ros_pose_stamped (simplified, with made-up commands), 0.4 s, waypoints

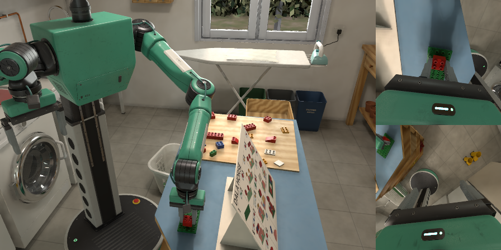R 445 -369 412, 0 0 -100, 0 -100 0, 110. L 653 -50 30, -1 1 -100, -82 -57 0, 31. Base. Camera 1193 -569 840, -62 60 -50, 71 71 -2
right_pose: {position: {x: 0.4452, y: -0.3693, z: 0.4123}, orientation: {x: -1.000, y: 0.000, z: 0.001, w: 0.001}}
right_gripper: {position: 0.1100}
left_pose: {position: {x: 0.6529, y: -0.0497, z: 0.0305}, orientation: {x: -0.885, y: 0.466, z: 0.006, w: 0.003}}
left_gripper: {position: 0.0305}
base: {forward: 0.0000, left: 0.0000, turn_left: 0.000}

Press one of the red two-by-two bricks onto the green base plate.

right_pose: {position: {x: 0.4449, y: -0.3692, z: 0.4123}, orientation: {x: -1.000, y: 0.000, z: 0.001, w: 0.000}}
left_pose: {position: {x: 0.6527, y: -0.0496, z: 0.0222}, orientation: {x: -0.885, y: 0.466, z: 0.006, w: 0.003}}
left_gripper: {position: 0.0000}
base: {forward: 0.0000, left: 0.0001, turn_left: 0.000}
